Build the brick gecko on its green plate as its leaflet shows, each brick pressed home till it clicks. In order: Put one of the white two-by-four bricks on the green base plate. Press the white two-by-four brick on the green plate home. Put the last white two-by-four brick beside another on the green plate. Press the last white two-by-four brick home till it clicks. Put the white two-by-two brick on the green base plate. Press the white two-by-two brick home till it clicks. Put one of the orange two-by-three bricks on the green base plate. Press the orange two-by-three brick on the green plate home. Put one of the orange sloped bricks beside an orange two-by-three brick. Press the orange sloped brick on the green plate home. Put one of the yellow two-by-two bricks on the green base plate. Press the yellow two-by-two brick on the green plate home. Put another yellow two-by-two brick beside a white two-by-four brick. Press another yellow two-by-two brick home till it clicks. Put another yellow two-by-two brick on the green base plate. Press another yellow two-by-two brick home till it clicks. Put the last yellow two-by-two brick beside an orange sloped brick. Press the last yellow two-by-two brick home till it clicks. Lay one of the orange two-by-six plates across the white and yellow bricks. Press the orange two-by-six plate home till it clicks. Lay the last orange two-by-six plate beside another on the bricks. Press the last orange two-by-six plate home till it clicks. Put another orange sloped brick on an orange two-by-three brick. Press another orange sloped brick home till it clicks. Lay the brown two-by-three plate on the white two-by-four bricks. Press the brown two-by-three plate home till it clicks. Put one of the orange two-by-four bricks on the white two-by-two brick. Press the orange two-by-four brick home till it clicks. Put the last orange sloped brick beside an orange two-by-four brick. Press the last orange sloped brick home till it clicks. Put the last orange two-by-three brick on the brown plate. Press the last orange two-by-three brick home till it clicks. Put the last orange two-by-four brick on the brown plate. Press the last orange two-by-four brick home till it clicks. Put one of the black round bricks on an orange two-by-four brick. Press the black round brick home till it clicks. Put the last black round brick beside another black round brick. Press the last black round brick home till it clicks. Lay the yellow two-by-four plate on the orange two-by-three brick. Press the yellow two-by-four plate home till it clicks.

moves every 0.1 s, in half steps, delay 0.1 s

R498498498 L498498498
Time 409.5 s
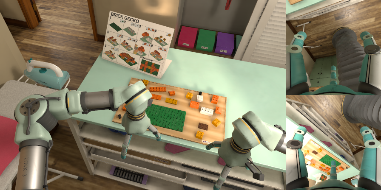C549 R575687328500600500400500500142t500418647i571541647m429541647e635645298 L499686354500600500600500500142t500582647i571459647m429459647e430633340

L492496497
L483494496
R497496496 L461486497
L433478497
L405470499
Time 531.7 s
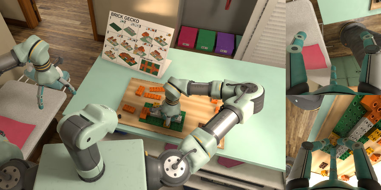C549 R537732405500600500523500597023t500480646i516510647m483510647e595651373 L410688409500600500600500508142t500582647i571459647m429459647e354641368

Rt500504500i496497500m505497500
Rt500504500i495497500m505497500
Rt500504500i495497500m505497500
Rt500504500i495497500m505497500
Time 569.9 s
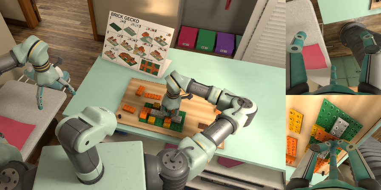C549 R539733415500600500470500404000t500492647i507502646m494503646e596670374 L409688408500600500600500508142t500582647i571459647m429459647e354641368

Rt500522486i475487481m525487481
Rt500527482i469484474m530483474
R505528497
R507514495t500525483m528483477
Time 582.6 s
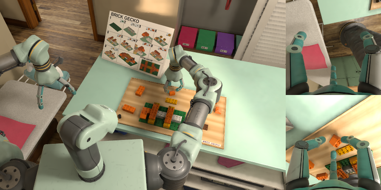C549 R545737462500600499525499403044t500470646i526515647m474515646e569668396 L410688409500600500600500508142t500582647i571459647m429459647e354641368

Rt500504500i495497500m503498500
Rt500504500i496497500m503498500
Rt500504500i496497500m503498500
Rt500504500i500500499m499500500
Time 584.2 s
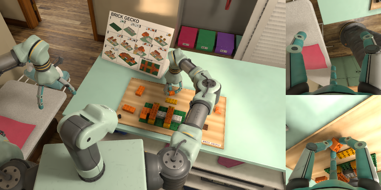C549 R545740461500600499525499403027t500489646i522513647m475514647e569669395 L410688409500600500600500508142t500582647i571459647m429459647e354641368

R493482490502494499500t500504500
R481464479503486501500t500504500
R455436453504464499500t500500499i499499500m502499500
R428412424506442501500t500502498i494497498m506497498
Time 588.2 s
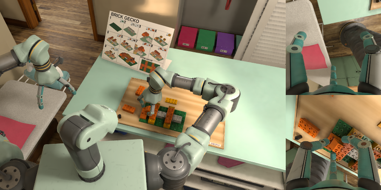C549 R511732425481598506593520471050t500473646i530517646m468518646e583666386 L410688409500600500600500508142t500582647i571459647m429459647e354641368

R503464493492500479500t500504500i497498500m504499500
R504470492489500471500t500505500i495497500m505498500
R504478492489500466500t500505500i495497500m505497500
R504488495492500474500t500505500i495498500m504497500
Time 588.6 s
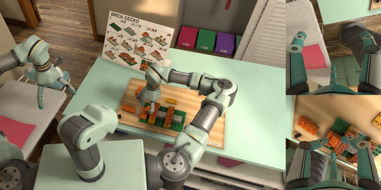C549 R512728425493600502595507470041t500475646i525514647m472516647e578660390 L410688409500600500600500508142t500582647i571459647m429459647e354641368

Rt500505500i495497500m504497500
Rt500505500i495497500m505497500
Rt500505500i495497500
Rt500505500i495497500m505497500
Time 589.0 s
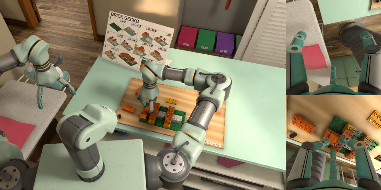C549 R513727424500600500595500470029t500481647i520511647m477513647e575658392 L410688409500600500600500508142t500582647i571459647m429459647e354641368

Rt500505500i495497500m505497500
Rt500505500i495497500m505497500
Rt500505500i495497500m505497500
Rt500505500i495497500m505497500
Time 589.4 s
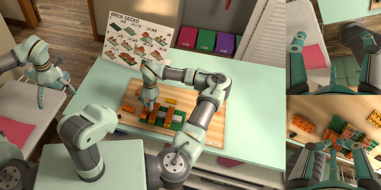C549 R513727424500600500595500470018t500487647i515509647m482510647e575658392 L410688409500600500600500508142t500582647i571459647m429459647e354641368

Rt500505500i495497500m505497500
Rt500505500i495497500m505497500
Rt500505500i495497500m505497500
Rt500504500i495497500m505497500
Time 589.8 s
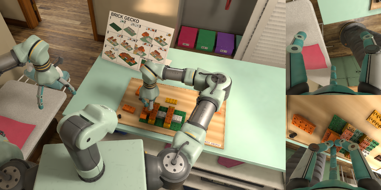C549 R513727424500600500595500470005t500493647i509505647m488507647e575658392 L410688409500600500600500508142t500582647i571459647m429459647e354641368

Ri494497500m505497500
Ri495497499m505497500
Rm506497499
R501502497t500504498i494496496m504498497
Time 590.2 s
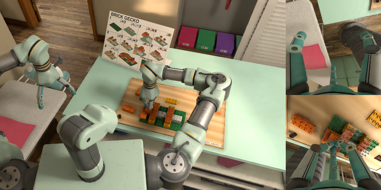C549 R513727424500600500595500470000t500494648i507505649m492505648e575658392 L410688409500600500600500508142t500582647i571459647m429459647e354641368

R501510497t500505498i493495496m505497497
R501518497m505497497
R502524499t500506497i492495496m505497497
R502526499i493495496m505497497
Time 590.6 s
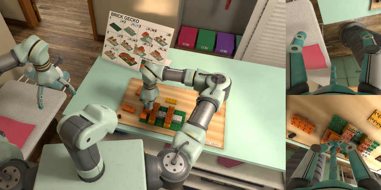C549 R513729424500600500595500470000t500494648i506504648m493505647e575659392 L410688408500600500600500508142t500582647i571459647m429459647e354641368

R502530499
R502528499t500505497i494496496
Rt500505497
Rt500504498i494497497
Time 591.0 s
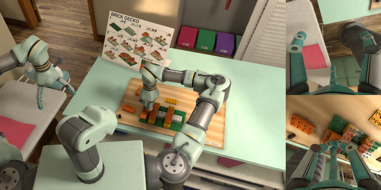C549 R512730424500600500595500470000t500494647i506504647m493505645e574660392 L409688408500600500600500508142t500582647i571459647m429459647e354641368

Rt500504498
hold
Ri495498497
R504522499t500504497
R504510499t500503497
R506496501m503497499
R506480501t500503498i495499498
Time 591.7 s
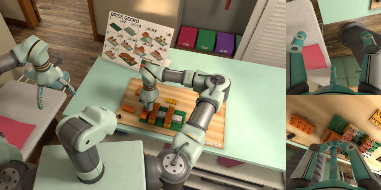C549 R512730424500600500595500470000t500493646i506504647m494504645e574660392 L409688408500600500600500508142t500582647i571459647m429459647e354641368

R506468498
R525466490
R550472480
R593484469t500497500i501502499m499500500
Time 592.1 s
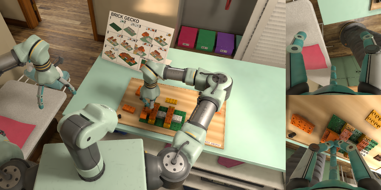C549 R515726424500600500595500470000t500493646i506504647m493504646e577657390 L409688409500600500600500508142t500582647i571459647m429459647e354641368

R631494460t500484501i513509501m488506501
R659498453t500474500i521513500m481511501
R673498448t500477500i521512500m481511500
R676498446
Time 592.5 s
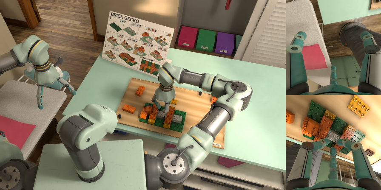C549 R537725418500600500595500470038t500471647i522515647m478512647e594657376 L410688409500600500600500508142t500582647i571459647m429459647e354641368

R678498444499502498500t500496500i506503500m494504500
R676510446i502500500
R672524446t500501500i500499500
R648532453
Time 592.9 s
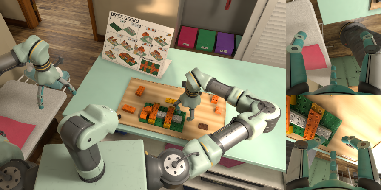C549 R565727410500600500595500469050t500467647i528517647m472516647e608659354 L410688409500600500600500508142t500582647i571459647m429459647e354641368

R616534463
R573524476t500501500
R539512485i499499500
hold
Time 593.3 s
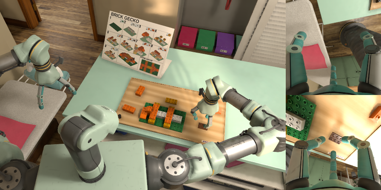C549 R580731406500600500595500469049t500468646i528517647m472516647e612662345 L410688409500600500600500508142t500582647i571459647m429459647e354641368

hold
hold
R499498498
hold
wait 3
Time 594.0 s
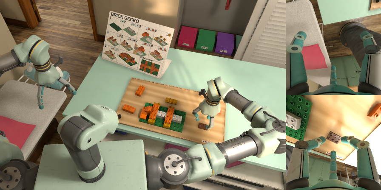C549 R581732405500600500595499469048t500468646i527516647m472516647e613662343 L410688409500600500600500508142t500582647i571459647m429459647e354641368

R496496498
hold
hold
R497496499
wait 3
R498506497
R497516495
R497536495
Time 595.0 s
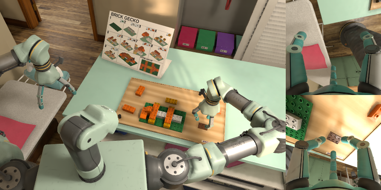C549 R581732405500600500595499469048t500468646i527516647m472516647e613662344 L410688409500600500600500508142t500582647i571459647m429459647e354641368

R498550497501502502500t500504500i496497500m504498500
R501550497t500512500i489493500m510494500
R501540497m510494500
Rt500502500i496498499m504498499
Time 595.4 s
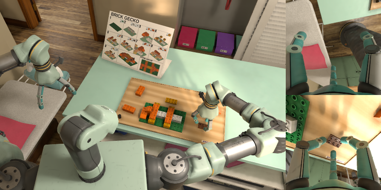C549 R581739405500600500595500469035t500475647i522513647m477513647e613664344 L410688409500600500600500508142t500582647i571459647m429459647e354641368

Rt500505498i492495497m508495497
R498504497t500505498i492495497m508496497
hold
Ri492496497
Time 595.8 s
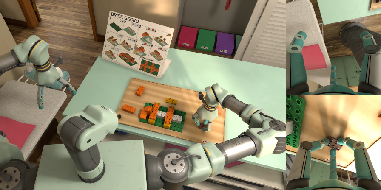C549 R581741405500600500595500468026t500480645i519510647m480511646e613664344 L410688408500600500600500508142t500582647i571459647m429459647e354641368

Rm509496497
R496502498t500503499i490495496m510495496
R486486500t500504499i489494495m511494496
R467464506501498502500
R427430517504498502500
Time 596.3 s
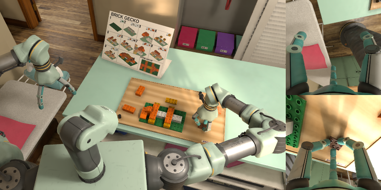C549 R580740405500600500595500468025t500482645i519509647m480509647e612664345 L410688409500600500600500508142t500582647i571459647m429459647e354641368

R387404527508498504500
R353412537511498505500e460466589
R333440540512498506500
R324468542510498508500
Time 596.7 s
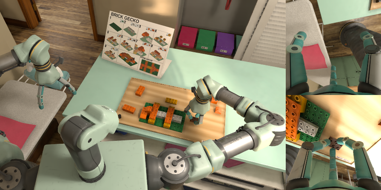C549 R566729409498600503595503469024t500482645i519508647m480509647e610661352 L410688409500600500600500508142t500582647i571459647m429459647e354641368

R324486542510498508500
R343494536510498508500
R370496530509498506500
R413496519
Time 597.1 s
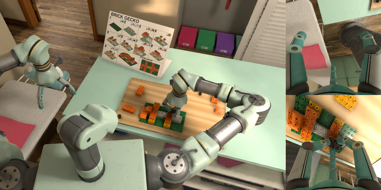C549 R540726416495599509595508471024t500482645i519508647m480509647e599659370 L410688409500600500600500508142t500582647i571459647m429459647e354641368

R451496507
R480498502
hold
R499498498501500502500
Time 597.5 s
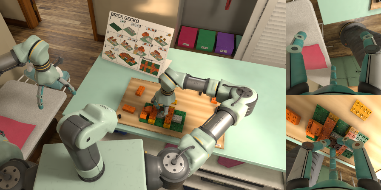C549 R528726419493599511595510471024t500482645i519508647m480509647e593659377 L410688409500600500600500508142t500582647i571459647m429459647e354641368

R499498498
hold
hold
hold
hold
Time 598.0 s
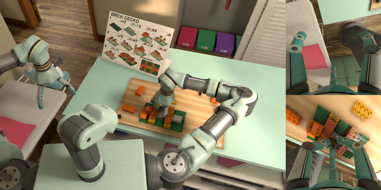C549 R528726419492599512595511471024t500482645i519508647m480509647e593659377 L410688409500600500600500508142t500582647i571459647m429459647e354641368

R502498496
hold
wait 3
R500512500
R501526502
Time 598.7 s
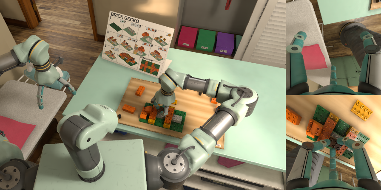C549 R529726419492599512595511472024t500482645i519508647m480509647e594660376 L410688409500600500600500508142t500582647i571459647m429459647e354641368

R500532500
R500526500
R500518500501500502500
R502512499
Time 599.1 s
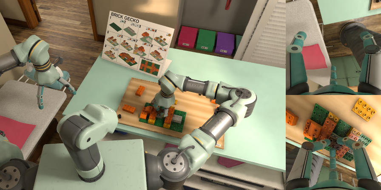C549 R529730419493599511595510471024t500482645i519508647m480509647e593662377 L410688409500600500600500508142t500582647i571459647m429459647e354641368

R505506497
R508502494
R508500497499500498500
R506500501498500497500
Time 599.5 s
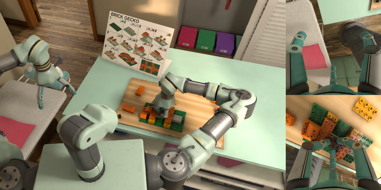C549 R529732419492599512595511471024t500482645i519508647m480509647e594663376 L410688409500600500600500508142t500582647i571459647m429459647e354641368

R502502506491500494500
R497500507485500493500
R496500505483498493500
R495500503484498491500
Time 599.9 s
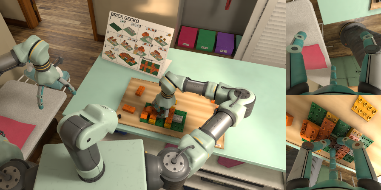C549 R530733420494600508595508471024t500482645i519508647m480509647e592662378 L410688409500600500600500508142t500582647i571459647m429459647e354641368

Rt500501499i493499497m507499497
R496498498495500496500t500495501i500503499m500503499
Rt500490501i505505500m496505500
Ri506506500m495506500
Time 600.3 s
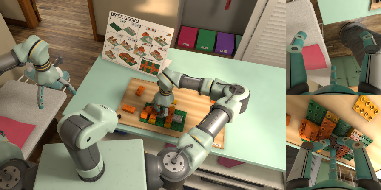C549 R530733420498600501596503471025t500481645i519509646m480509646e589661381 L410688409500600500600500508142t500582647i571459647m429459647e354641368

Rt500493501
Rt500496501m497502500
Rt500497501i501501500m499500500
Rt500497501
